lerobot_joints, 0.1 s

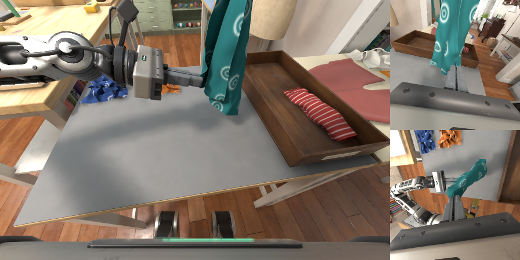R joints 131 28 -87 70 -42 104 41, 405 -81 387, -7 40 -91, 30 -86 -41, 2. L joints 101 55 -103 126 -43 15 -46, 385 -2 177, 16 -94 -29, -99 -17 0, 2. Torso joints 287. Base. Head 0 53. Camera 115 0 352, 61 0 -80, 0 -100 0
{"right_j1.pos": 130.7, "right_j2.pos": 27.7, "right_j3.pos": -87.1, "right_j4.pos": 70.0, "right_j5.pos": -41.9, "right_j6.pos": 103.8, "right_j7.pos": 40.8, "right_grip.pos": 2, "left_j1.pos": 100.9, "left_j2.pos": 55.3, "left_j3.pos": -102.9, "left_j4.pos": 125.8, "left_j5.pos": -43.3, "left_j6.pos": 14.6, "left_j7.pos": -46.1, "left_grip.pos": 1, "t1.pos": 287.3, "forward.pos": 0.0, "left.pos": 0.0, "turn_left.pos": 0.0, "pan.pos": 0.0, "tilt.pos": 52.7}

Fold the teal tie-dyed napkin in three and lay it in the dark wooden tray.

{"right_j1.pos": 130.1, "right_j2.pos": 28.7, "right_j3.pos": -85.8, "right_j4.pos": 72.1, "right_j5.pos": -42.7, "right_j6.pos": 103.7, "right_j7.pos": 36.3, "right_grip.pos": 5, "left_j1.pos": 106.9, "left_j2.pos": 58.1, "left_j3.pos": -106.2, "left_j4.pos": 127.4, "left_j5.pos": -43.2, "left_j6.pos": 18.2, "left_j7.pos": -43.8, "left_grip.pos": 0, "t1.pos": 286.5, "forward.pos": 0.0, "left.pos": 0.1, "turn_left.pos": 0.0, "pan.pos": 0.0, "tilt.pos": 52.7}
